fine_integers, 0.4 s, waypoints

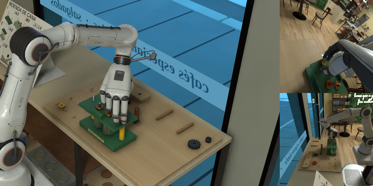R 509 -80 157, 0 0 -100, -79 -61 0, 36, tips 22 38 177, 34 95 178, 9 95 178, -14 57 92, -30 55 83. Base. Camera -379 -1063 1176, 58 58 -57, 73 -68 5
50897,-8012,15715,-28183,13880,-18,3628,2156,3770,17707,3362,9530,17834,925,9526,17792,-1391,5735,9202,-2995,5459,8303,0,0,0

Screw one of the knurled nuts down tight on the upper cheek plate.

50897,-8012,15315,-29877,9817,-70,3646,2157,3745,17697,3307,9561,17836,927,9533,17789,-1394,5740,9319,-2976,5503,8364,-6,3,4
